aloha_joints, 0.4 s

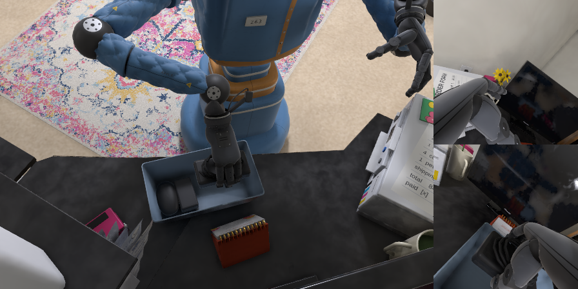R joints 111 57 -107 119 50 -66 73, 586 -252 133, 7 -6 -100, 100 0 7, 64, tips 17 5 124, 27 86 125, 6 86 124, -16 87 121. L joints 54 29 -14 140 37 -90 107, 544 145 357, 43 -84 -32, -88 -47 6, 96, tips 17 13 122, 29 -106 124, 6 -107 125, -18 -107 121. Torso joints 240. Camera 955 -404 1009, -44 15 -88, 26 96 3
[0.949, 0.509, -0.247, 2.436, 0.645, -1.570, 1.867, 1.00, 0.017, 0.013, 0.122, 0.029, -0.106, 0.124, 0.006, -0.107, 0.125, -0.018, -0.107, 0.121, 1.942, 0.999, -1.866, 2.075, 0.871, -1.147, 1.270, 0.67, 0.017, 0.005, 0.124, 0.027, 0.086, 0.125, 0.006, 0.086, 0.124, -0.016, 0.087, 0.121, 0.240]

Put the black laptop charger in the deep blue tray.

[0.949, 0.509, -0.246, 2.436, 0.645, -1.569, 1.867, 1.00, 0.017, 0.013, 0.122, 0.029, -0.106, 0.124, 0.006, -0.107, 0.125, -0.018, -0.107, 0.121, 1.866, 0.982, -1.879, 2.060, 0.785, -1.113, 1.311, 0.52, 0.018, 0.032, 0.121, 0.026, 0.072, 0.124, 0.006, 0.077, 0.123, -0.016, 0.083, 0.121, 0.240]
